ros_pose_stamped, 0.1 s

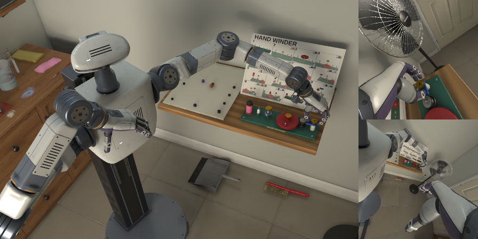R 299 -118 458, -1 0 -100, 18 98 0, 96, tips 15 -12 123, 21 106 124, 4 106 125, -13 107 122, -28 104 102. L 504 666 68, -1 0 -100, -93 -36 0, 32, tips 15 -23 124, 24 -70 126, 6 -70 125, -10 -40 66, -22 -39 59. Base. Camera 935 -439 1186, -55 46 -70, 70 71 -9
right_pose: {position: {x: 0.2990, y: -0.1180, z: 0.4578}, orientation: {x: -0.093, y: -0.996, z: 0.001, w: 0.004}}
right_gripper: {position: 0.0960}
right_thumb: {thumb_x: 0.0150, thumb_y: -0.0120, thumb_z: 0.1231}
right_index: {index_x: 0.0211, index_y: 0.1056, index_z: 0.1242}
right_middle: {middle_x: 0.0040, middle_y: 0.1063, middle_z: 0.1253}
right_ring: {ring_x: -0.0125, ring_y: 0.1067, ring_z: 0.1216}
right_little: {little_x: -0.0281, little_y: 0.1044, little_z: 0.1022}
left_pose: {position: {x: 0.5040, y: 0.6659, z: 0.0683}, orientation: {x: 0.825, y: -0.565, z: -0.004, w: 0.000}}
left_gripper: {position: 0.0319}
left_thumb: {thumb_x: 0.0152, thumb_y: -0.0234, thumb_z: 0.1243}
left_index: {index_x: 0.0240, index_y: -0.0702, index_z: 0.1257}
left_middle: {middle_x: 0.0065, middle_y: -0.0703, middle_z: 0.1251}
left_ring: {ring_x: -0.0099, ring_y: -0.0398, ring_z: 0.0657}
left_little: {little_x: -0.0215, little_y: -0.0395, little_z: 0.0593}
base: {forward: 0.0000, left: 0.0000, turn_left: 0.000}

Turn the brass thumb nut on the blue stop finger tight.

right_pose: {position: {x: 0.2991, y: -0.1179, z: 0.4578}, orientation: {x: -0.093, y: -0.996, z: 0.001, w: 0.003}}
left_pose: {position: {x: 0.5040, y: 0.6661, z: 0.0686}, orientation: {x: 0.911, y: -0.413, z: 0.001, w: 0.000}}
left_gripper: {position: 0.0318}
left_thumb: {thumb_x: 0.0154, thumb_y: -0.0233, thumb_z: 0.1243}
left_index: {index_x: 0.0241, index_y: -0.0707, index_z: 0.1257}
left_middle: {middle_x: 0.0064, middle_y: -0.0711, middle_z: 0.1249}
left_ring: {ring_x: -0.0099, ring_y: -0.0399, ring_z: 0.0659}
left_little: {little_x: -0.0214, little_y: -0.0395, little_z: 0.0593}
base: {forward: -0.0001, left: 0.0000, turn_left: 0.000}
